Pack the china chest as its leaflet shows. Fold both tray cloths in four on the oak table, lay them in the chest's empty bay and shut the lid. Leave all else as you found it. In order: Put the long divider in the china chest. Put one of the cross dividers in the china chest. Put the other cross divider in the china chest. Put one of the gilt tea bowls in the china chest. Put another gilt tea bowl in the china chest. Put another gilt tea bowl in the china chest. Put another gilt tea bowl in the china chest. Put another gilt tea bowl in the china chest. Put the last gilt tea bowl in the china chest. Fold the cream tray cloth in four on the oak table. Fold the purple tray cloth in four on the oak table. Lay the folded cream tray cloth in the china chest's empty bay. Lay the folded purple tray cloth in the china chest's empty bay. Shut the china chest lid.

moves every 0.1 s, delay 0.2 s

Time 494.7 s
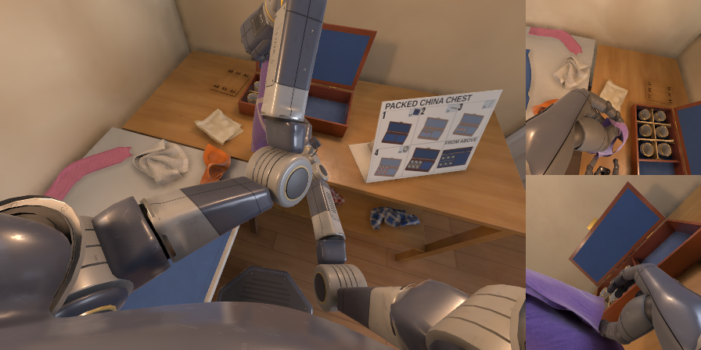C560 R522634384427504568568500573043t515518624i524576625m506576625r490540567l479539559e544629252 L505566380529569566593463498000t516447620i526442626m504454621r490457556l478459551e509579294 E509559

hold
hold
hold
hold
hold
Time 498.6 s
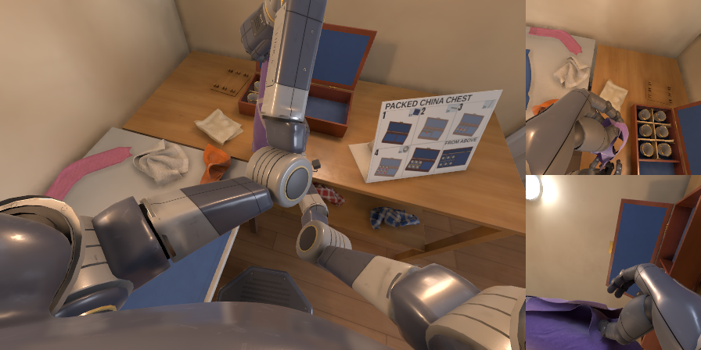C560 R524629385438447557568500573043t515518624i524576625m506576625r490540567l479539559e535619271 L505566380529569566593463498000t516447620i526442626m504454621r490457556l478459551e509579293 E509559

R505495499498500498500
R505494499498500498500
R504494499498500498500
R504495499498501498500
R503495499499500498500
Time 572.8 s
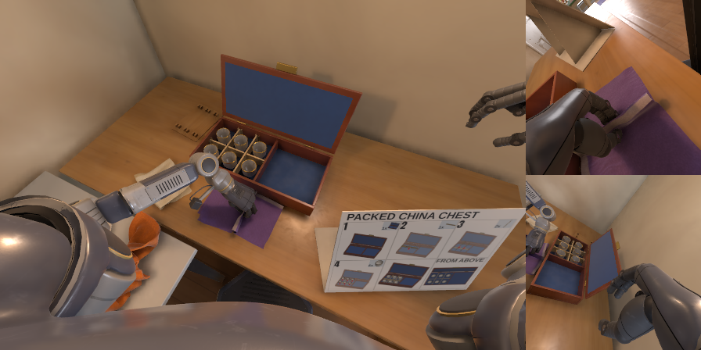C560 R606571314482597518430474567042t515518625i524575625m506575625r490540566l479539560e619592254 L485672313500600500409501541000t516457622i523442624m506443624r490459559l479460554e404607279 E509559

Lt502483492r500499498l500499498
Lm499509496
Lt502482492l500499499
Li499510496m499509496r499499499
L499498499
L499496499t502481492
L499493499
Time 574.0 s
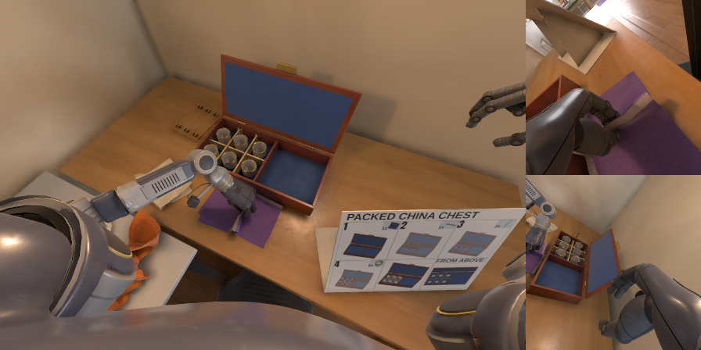C560 R606571314482597518430474567042t515518625i524575625m506575625r490540566l479539560e619592254 L485667312500600500409500541000t516458623i524443625m506443625r490457556l478458551e402606279 E509559

L500482495m500510495e495494502
L500481495e496494502
L500481495
L501482495
L501482495
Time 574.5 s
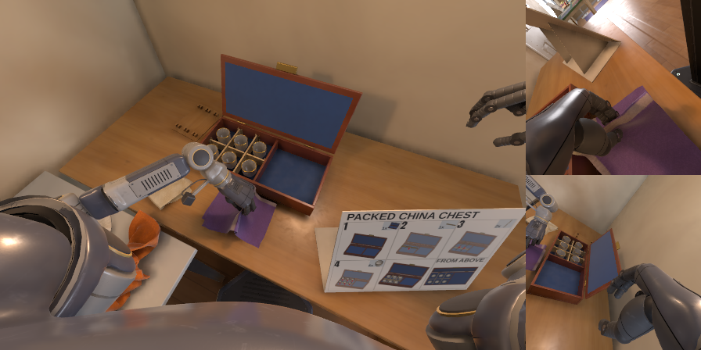C560 R606571314482597518430474567042t515518625i524575625m506575625r490540566l479539560e619592254 L485657310500600500409500541000t517457623i524443625m507444625r490457556l478458551e400602280 E509559

L502482494
L503483493
L505484494
L507486494
L509487493
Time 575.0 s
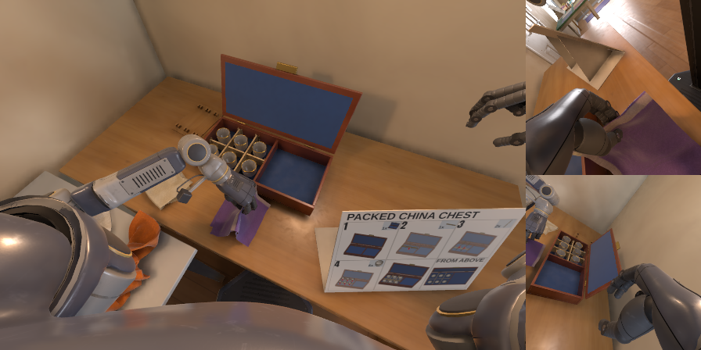C560 R606571314482597518430474567042t515518625i524575625m506575625r490540566l479539560e619592254 L486647307500600500409500541000t517457623i524443625m507444625r490457556l478458551e398599281 E509559

L510488492
L510488492
L509488493500500499500e503496509
L509488493
L510488492
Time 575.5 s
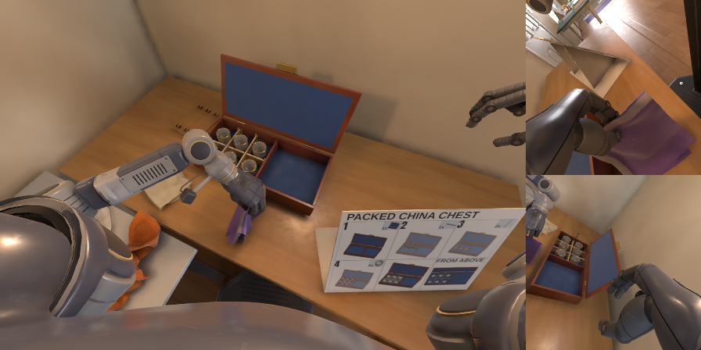C560 R606571314482597518430474567042t515518625i524575625m506575625r490540566l479539560e619592254 L492640303500600500409500541000t517457623i524443625m507444625r490457556l478458551e400598285 E509559

L510489493
L508490494
L506491494
L504494495
L502496497
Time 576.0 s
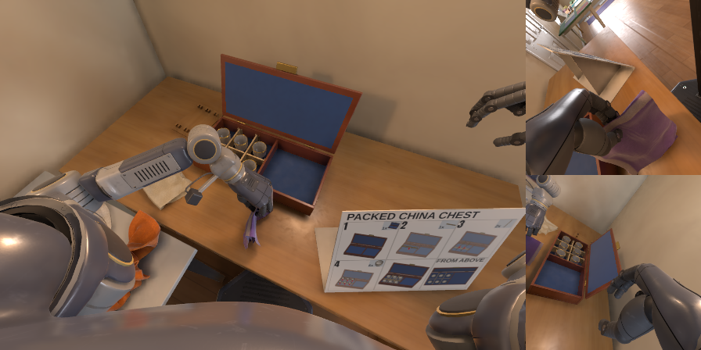C560 R606571314482597518430474567042t515518625i524575625m506575625r490540566l479539560e619592254 L497634300501600500409501541000t517457623i524443625m507444625r490457556l478458551e402597290 E509559

L501498499
hold
hold
hold
hold
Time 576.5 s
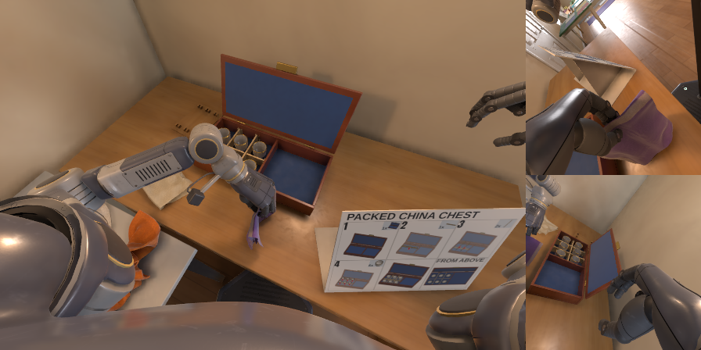C560 R606571314482597518430474567042t515518625i524575625m506575625r490540566l479539560e619592254 L498633299501600500409501541000t517457623i524443625m507444625r490457556l478458551e403596292 E509559

hold
hold
hold
hold
hold
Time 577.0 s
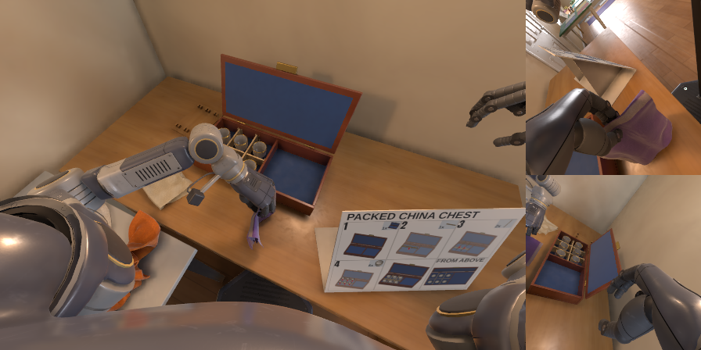C560 R606571314482597518430474567042t515518625i524575625m506575625r490540566l479539560e619592254 L498633299501600500409501541000t517457623i524443625m507444625r490457556l478458551e403596292 E509559

L498500499
L497502500
L496504500499500499500
L494506501499500498500
L493507502499500497500
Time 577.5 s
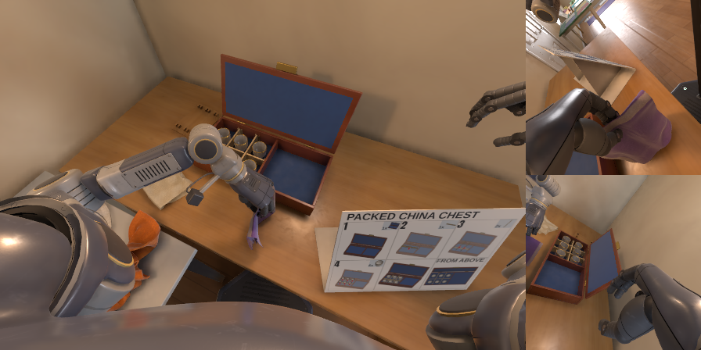C560 R606571314482597518430474567042t515518625i524575625m506575625r490540566l479539560e619592254 L498633300501600499409501541000t517457623i524443625m507444625r490457556l478458551e403597291 E509559

L492508503499500497500
L490509503499500498500
L490509503499500498500
L489508504499500498500
L488508505499500498500
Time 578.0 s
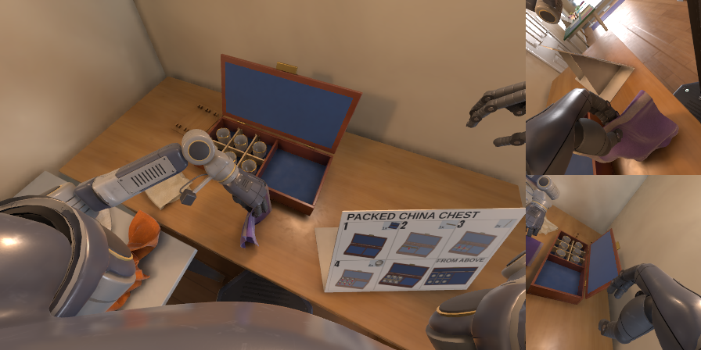C560 R606571314482597518430474567042t515518625i524575625m506575625r490540566l479539560e619592254 L494638301506600497409507541000t517457623i524443625m507444625r490457556l478458551e400599285 E509559

L487508505499500497500
L487507504499500497500
L487508504499500498500e495499491
L488508505499500498500
L487508506499500498500
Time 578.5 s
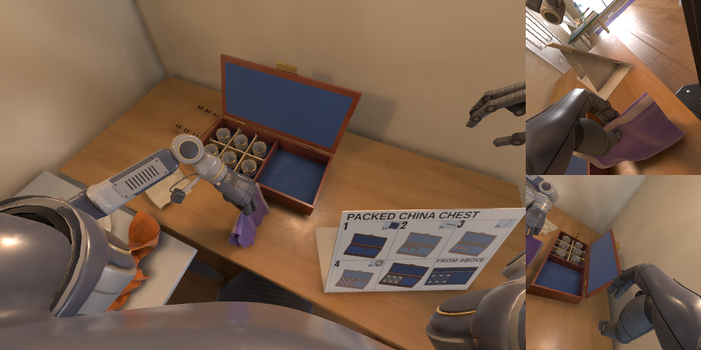C560 R606571314482597518430474567042t515518625i524575625m506575625r490540566l479539560e619592254 L488642304511599495409512541000t517457623i524443625m507444625r490457556l478458551e398601277 E509559

L487507505499500497500
L487508504499500497500
L488509504499500497500
L488509504499500497500
L488508504498500497500
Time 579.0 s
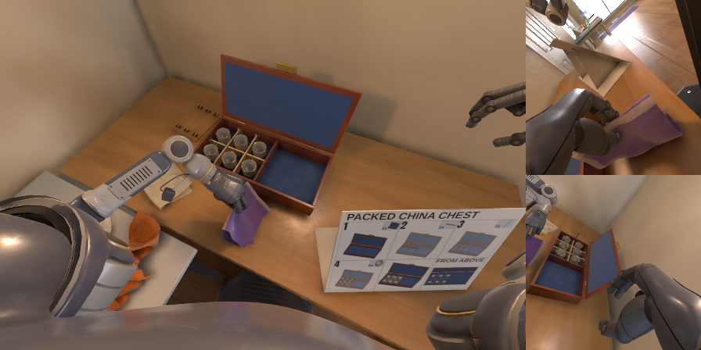C560 R606571314482597518430474567042t515518625i524575625m506575625r490540566l479539560e619592254 L481647307516598493410518540000t517457623i524443625m507444625r490457556l478458551e396602272 E509559

L488509505498500497500
L488509505499500497500
L488509504499500497500
L488509504499500497500
L488510504499500497500
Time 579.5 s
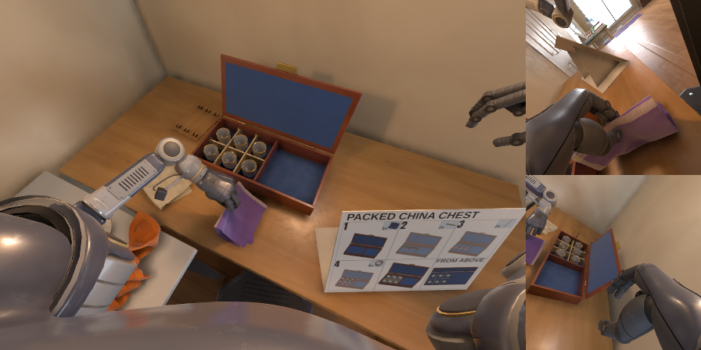C560 R606571314482597518430474567042t515518625i524575625m506575625r490540566l479539560e619592254 L475652310522597490411524539000t517457623i524443625m507444625r490457556l478458551e396604268 E509559

L488510505498500497500
L488509505498500497500e501500503
L489508504499500497500e500500503
L489508503499501496500e502501502
L489508504499500496500
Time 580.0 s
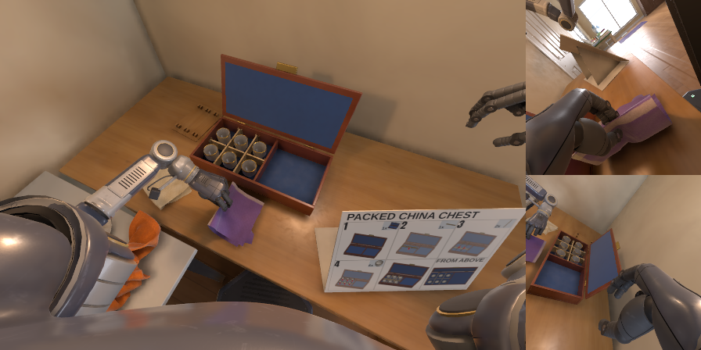C560 R606571314482597518430474567042t515518625i524575625m506575625r490540566l479539560e619592254 L469658313528595487413531539000t517457623i524443625m507444625r490457556l478458551e397606267 E509559

L490508504498500497500
L490508503498500497500
L490508504499500496500
L490508504499500496500
L490509504498500497500
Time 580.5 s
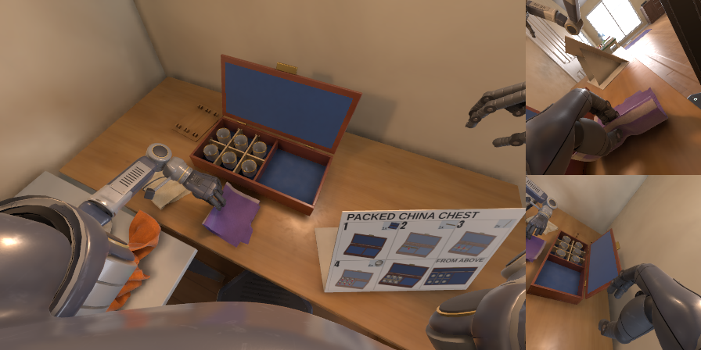C560 R606571314482597518430474567042t515518625i524575625m506575625r490540566l479539560e619592254 L463662315535592484416539538000t517457623i524443625m507444625r490457556l478458551e398607268 E509559

L490508504498500497500
L491507503499500497500
L493506502499500497500
L495504501499500498500
L496502501
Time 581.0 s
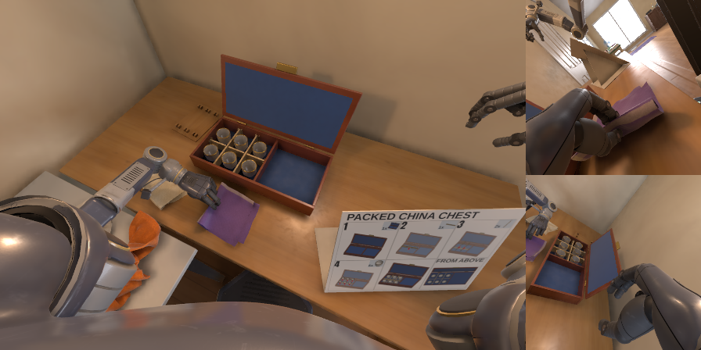C560 R606571314482597518430474567042t515518625i524575625m506575625r490540566l479539560e619592254 L458667317541589482419545536000t517457623i524443625m507444625r490457556l478458551e401608271 E509559

L498501500
hold
hold
L500500499500500499500
Lt502476488i497514495m498513494
L499499499t504466480i496519491m498518490
